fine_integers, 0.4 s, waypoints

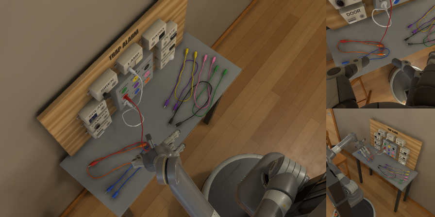R 497 334 195, 47 -16 -87, -32 -95 0, 60, tips 0 -42 167, 30 124 157, 0 41 170, -30 124 158. Base. Camera 237 573 1490, 25 -29 -92, -70 -71 3
49725,33366,19522,29137,-4841,7826,6008,0,-4239,16677,3034,12444,15708,0,4099,16953,-3034,12380,15787,0,0,0

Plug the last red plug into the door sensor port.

50077,34155,18989,29104,-5591,7167,5007,0,-3739,16178,3034,12438,15714,0,3199,16053,-3034,12519,15689,12,0,-1
